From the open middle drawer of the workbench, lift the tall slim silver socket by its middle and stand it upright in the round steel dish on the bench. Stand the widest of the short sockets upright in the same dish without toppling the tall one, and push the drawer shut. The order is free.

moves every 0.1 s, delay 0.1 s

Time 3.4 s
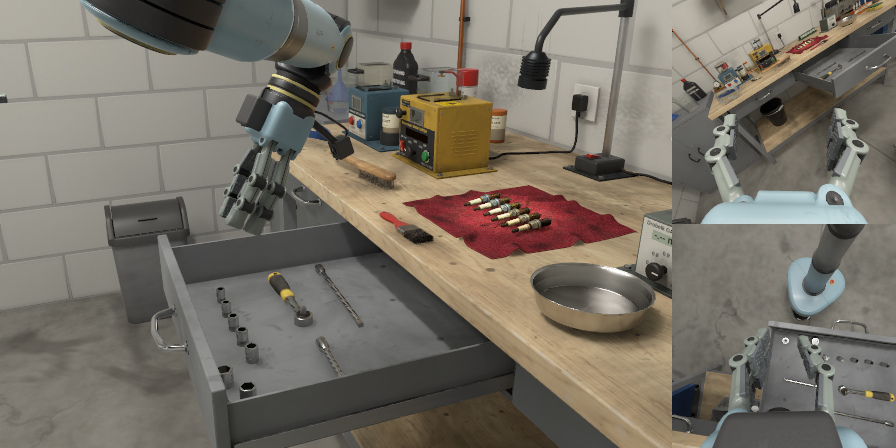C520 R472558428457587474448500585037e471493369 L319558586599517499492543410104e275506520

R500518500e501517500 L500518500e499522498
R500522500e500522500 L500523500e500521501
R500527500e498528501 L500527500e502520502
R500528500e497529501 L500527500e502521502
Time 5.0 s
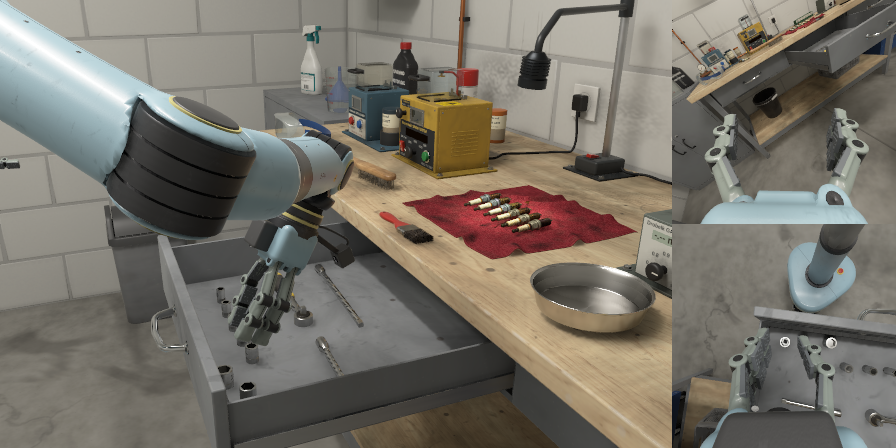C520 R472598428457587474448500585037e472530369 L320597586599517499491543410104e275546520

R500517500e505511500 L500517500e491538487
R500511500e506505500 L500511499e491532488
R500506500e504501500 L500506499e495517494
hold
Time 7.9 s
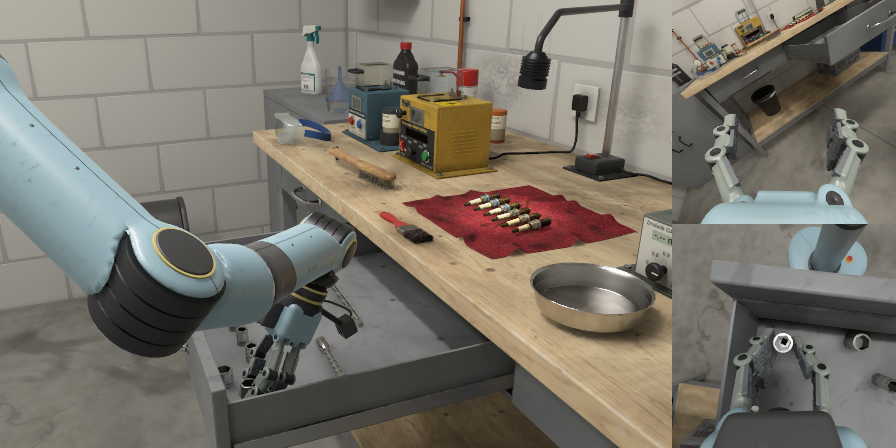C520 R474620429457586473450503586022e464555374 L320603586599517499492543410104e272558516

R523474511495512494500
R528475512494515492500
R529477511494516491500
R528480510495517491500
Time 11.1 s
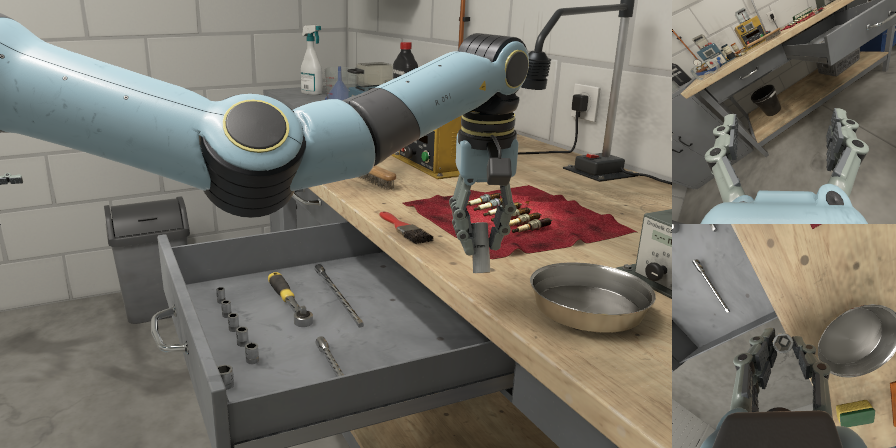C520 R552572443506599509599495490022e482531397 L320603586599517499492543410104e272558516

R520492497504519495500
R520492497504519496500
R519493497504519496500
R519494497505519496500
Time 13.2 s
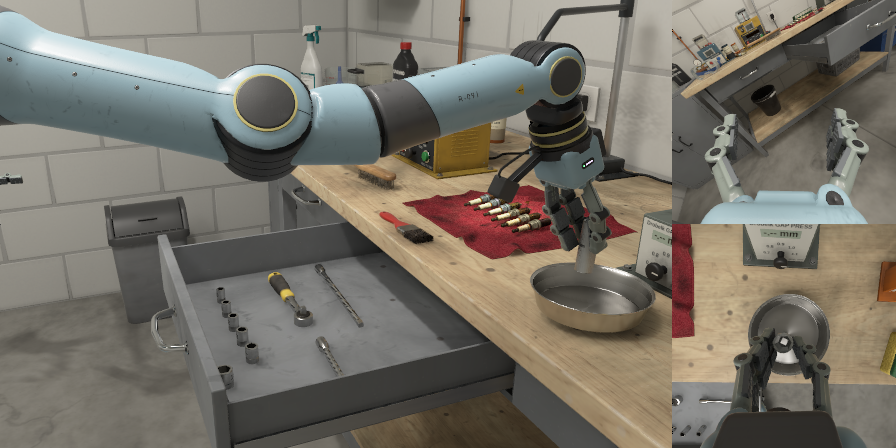C520 R583570434540591512537496407022e484526406 L319603586599517499492543410104e272558516

R516507491504516494500
R513506493503513494500
R509505495502509496500
R505502496501505498500
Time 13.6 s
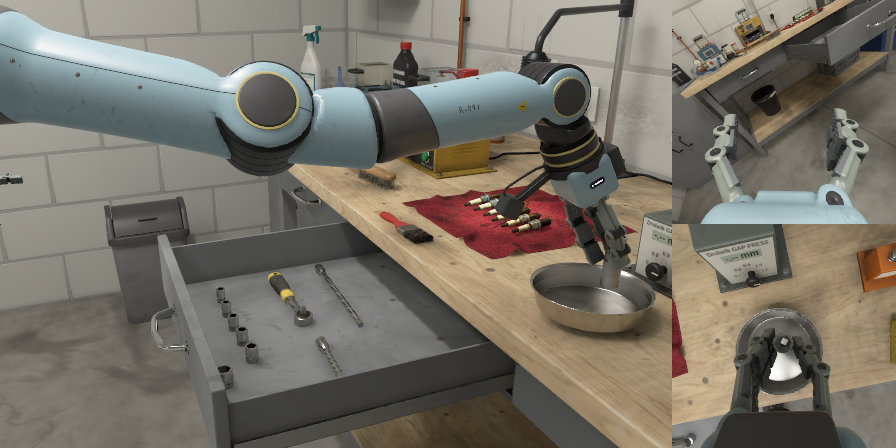C520 R589573431549587508516500401022e484525408 L320603586599517499492543410104e272558516

hold
hold
hold
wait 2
R499501499
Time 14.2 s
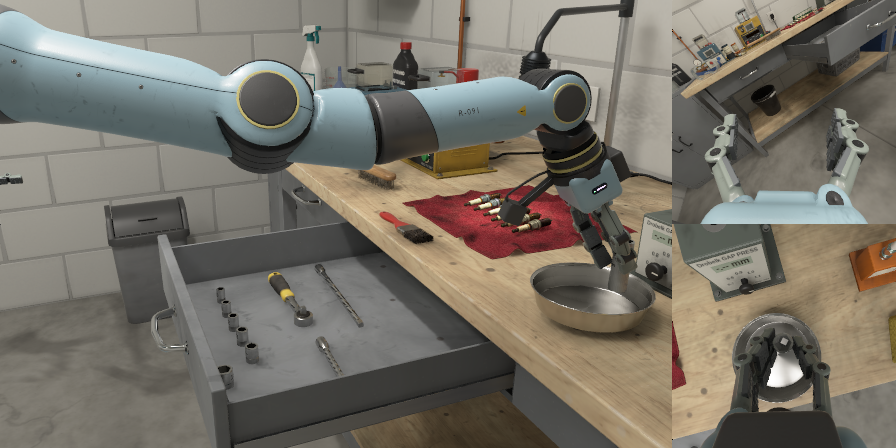C520 R590574430550587507514500401022e484525408 L320603586599517499492543410104e272558516

R498504499
R498505499
R498504499
R498504499
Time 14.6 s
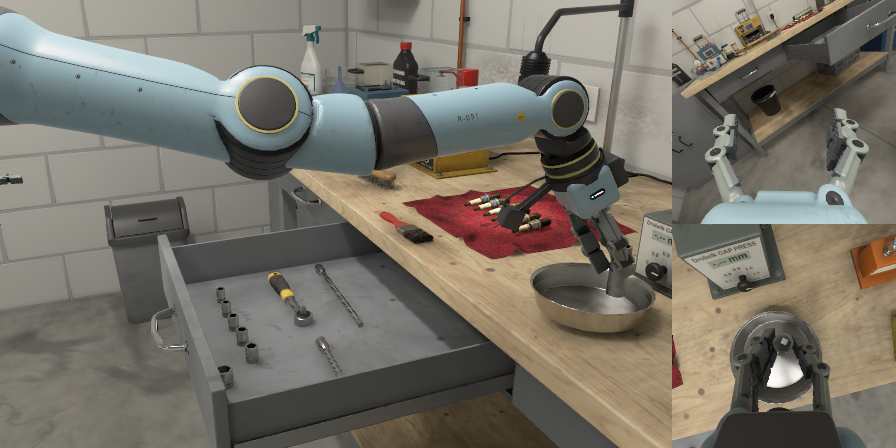C520 R589576430550587507514500401022e483527407 L320603586599517499492543410104e272558516

R498504499
R498505499
R499505498
R499504498
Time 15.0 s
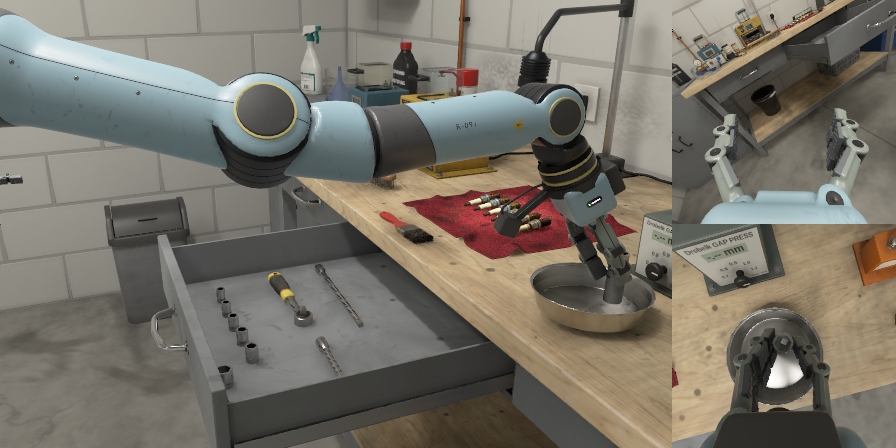C520 R589578430550587507514500401022e483528406 L320603586599517499492543410104e272558516

R498504499
R498504500
R499505500
R500506499
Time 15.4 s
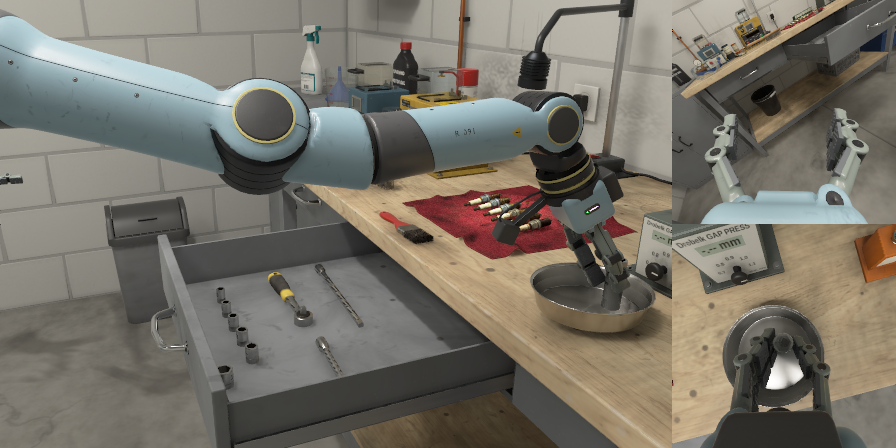C520 R588580429550587507514500401022e483530405 L320603586599517499492543410104e272558516

R500506499
R499499500
hold
hold
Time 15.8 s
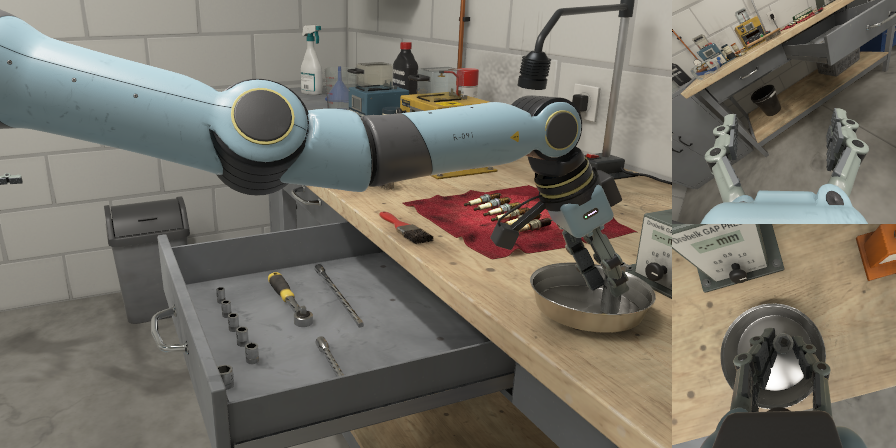C520 R588581429550587507514500401022e483530405 L320603586599517499492543410104e272558516

hold
hold
R500499499
R500500499500500500514
hold
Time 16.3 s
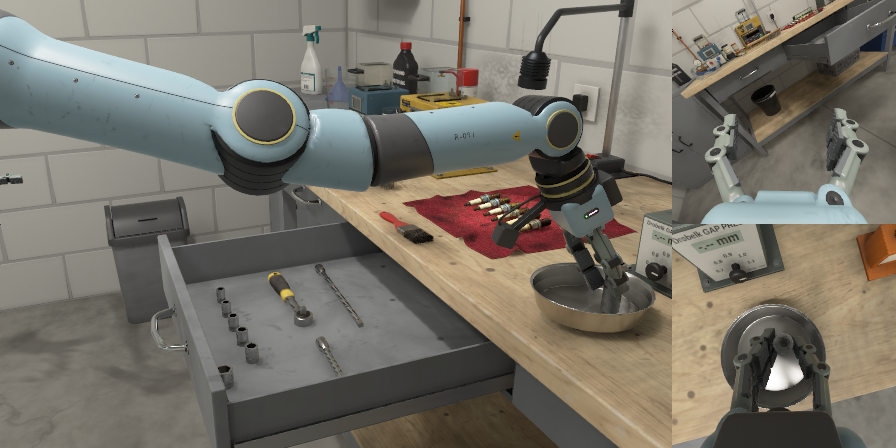C520 R588581429549587507514500401024e483530405 L320603586599517499492543410104e272558516

R500499500
hold
hold
R496493499500500502500
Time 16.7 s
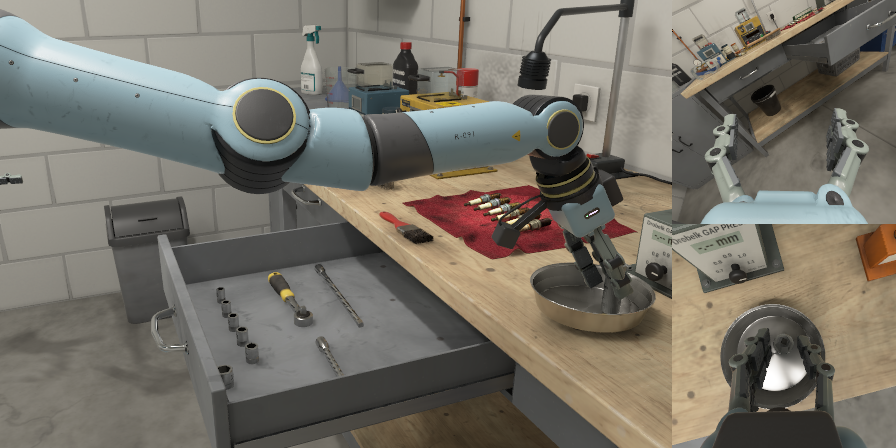C520 R588581429549587507514500401036e483529405 L320603586599517499492543410104e272558516

R491486499499500504500
R480481501499501508500
R468482505500501513500
R457488510500500517500
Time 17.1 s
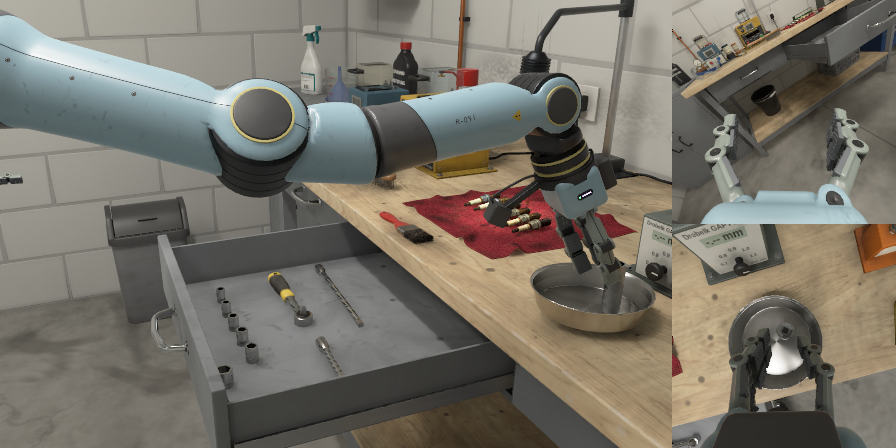C520 R580574430540592506513500401036e483529400 L320603586599517499492543410104e272558516

R449497514500500519500
R444505517499500519500
R442509517498499519500
R442514517497499518500
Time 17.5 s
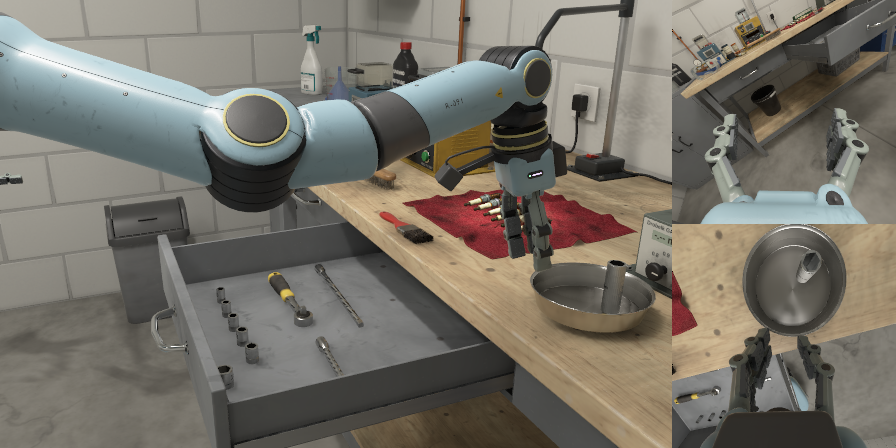C520 R559575437516599504513502401036e482531394 L320603586599517499492543410104e272558516

R444517516497499516500
R444520515496499515500
R445521514496499514500
R446523513496499513500
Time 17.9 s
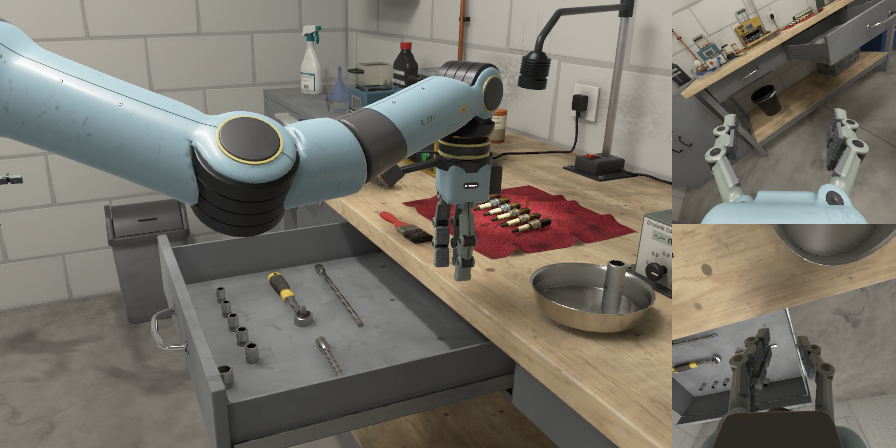C520 R536583443496600498515499401036e479537391 L320603586599517499492543410104e272558516

R447524512497499512500
R446525511497499511500
R446525510497500510500
R447526509498500509500
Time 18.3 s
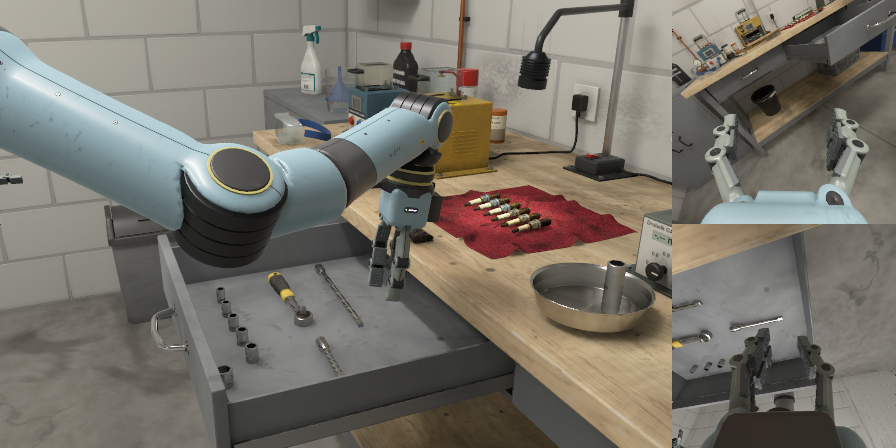C520 R514593447482598493516496401036e475544389 L320603586599517499492543410104e272558516

R447526509499501509500
R446525508499501508500
R446524507500501508500
R446524507501502508500
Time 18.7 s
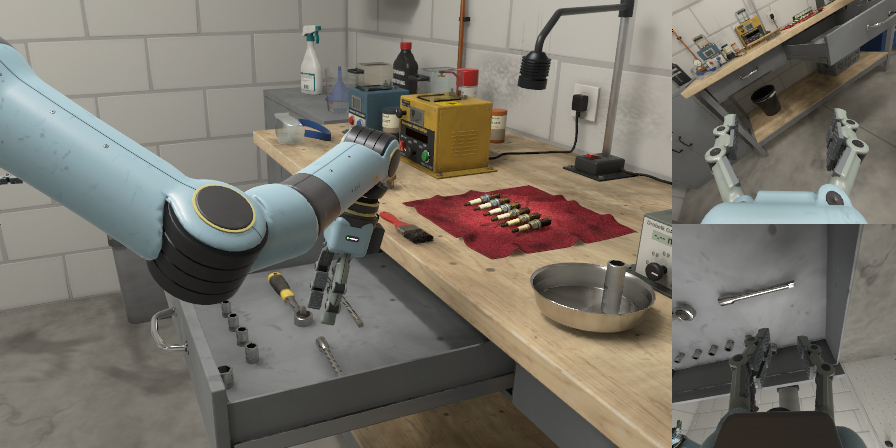C520 R492604450472596491516496401036e470552386 L320603586599517499492543410104e272558516

R446524507501503508500
R450521506501503508500
R456517505501503507500
R465513503501503506500
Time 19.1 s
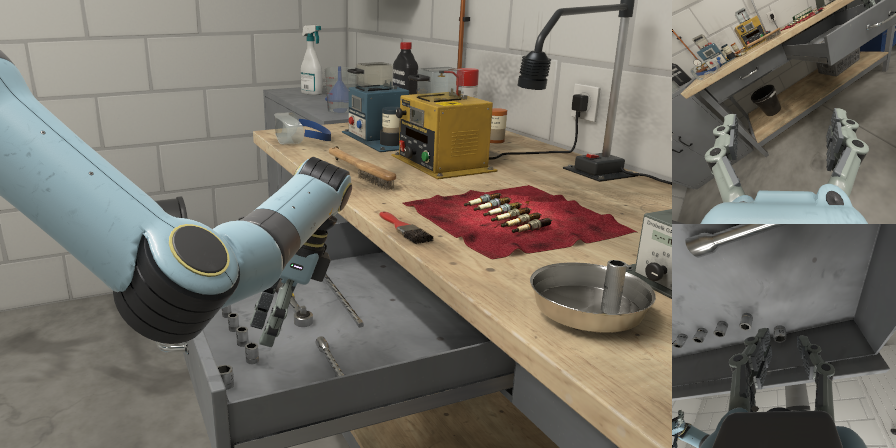C520 R472613453462592493513498401036e463560383 L320603586599517499492543410104e272558516

R473509502501502504500
R484505501501501503500
R494502501
hold
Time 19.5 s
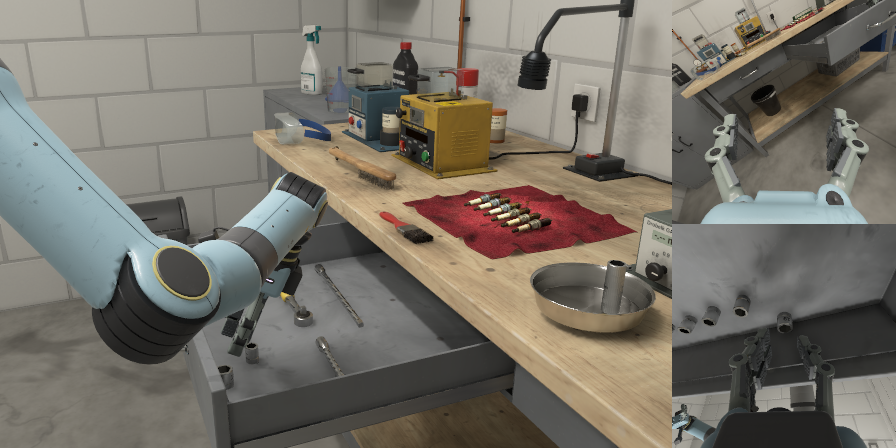C520 R464615453458591495511499401036e460563382 L319603586599517499492543410104e272558516

hold
R496507499
R492515498
R491519497
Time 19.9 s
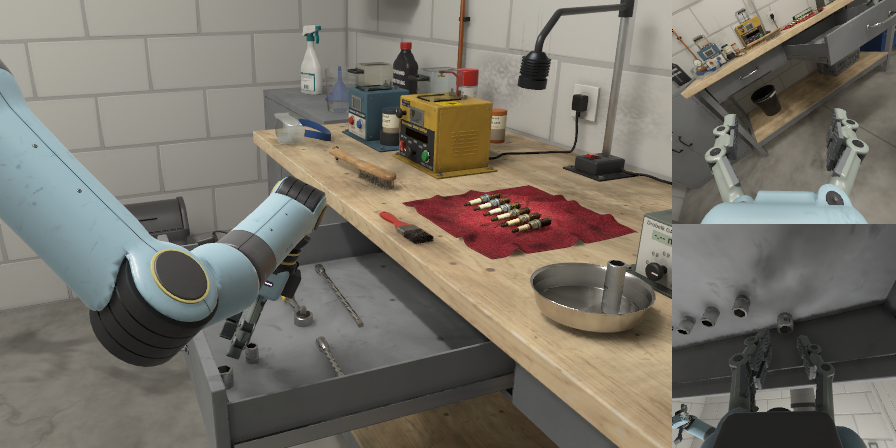C520 R463618453458591495511499401036e458565382 L319603586599517499492543410104e272558516

R493517498501500500500
R495515499
R496513499
R497510499
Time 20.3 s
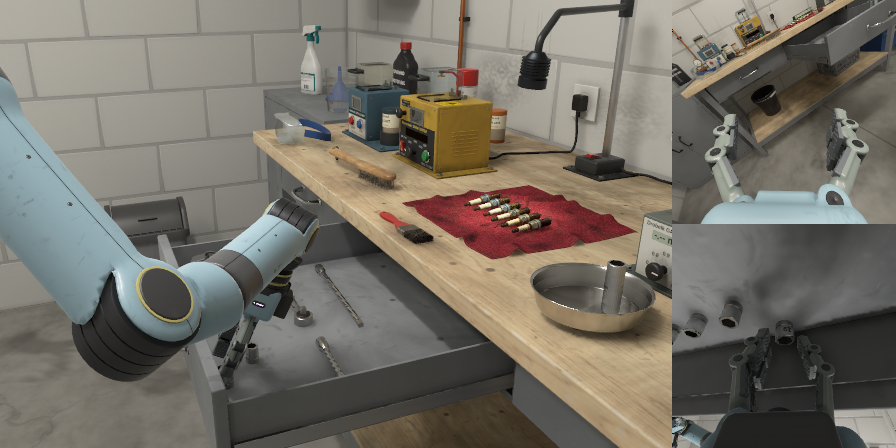C520 R460625453458590496511500401036e454568382 L320603586599517499492543410104e272558516

R498507499
R499504500
hold
hold
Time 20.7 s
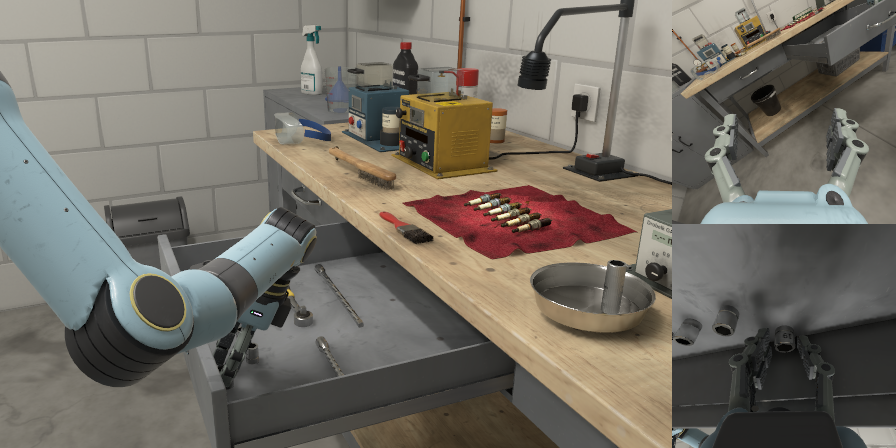C520 R460627452458591496511500401036e453569382 L320603586599517499492543410104e272558516

R500499499500500500464
hold
hold
R500500500
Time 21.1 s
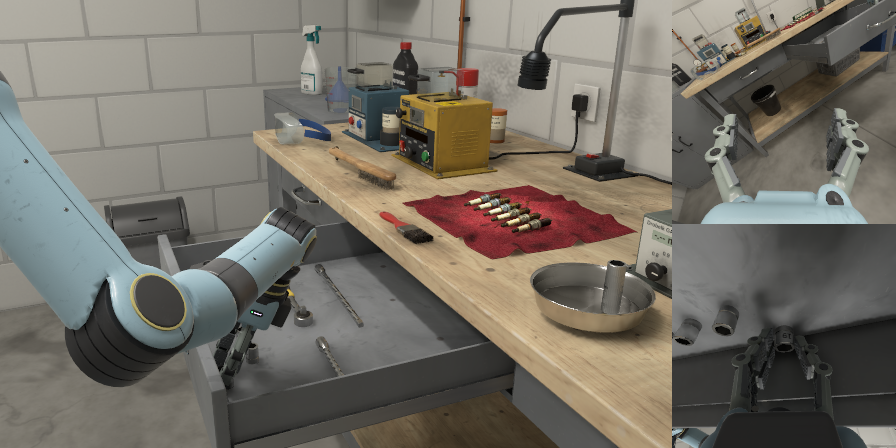C520 R460627452458591496511500401024e453569382 L320603586599517499492543410104e272558516

hold
hold
hold
hold
R503491500500497501500
